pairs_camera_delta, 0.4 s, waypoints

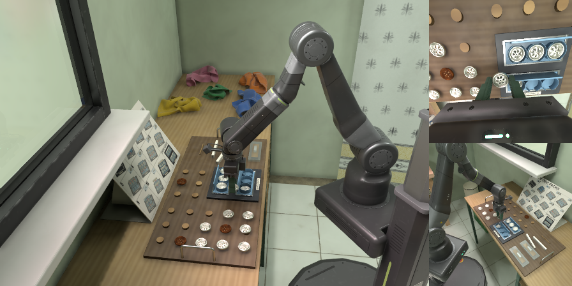R 66 150 1362, 4 84 53, 16 -53 83, 38. Base. Camera 938, -5 -84 -53

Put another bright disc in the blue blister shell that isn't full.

position x=+54 y=-31 z=+57 rotation rx=+0.2 ry=+0.1 rz=-0.2 grip=-3 | base forward=+0 left=+0 turn_left=+0.0
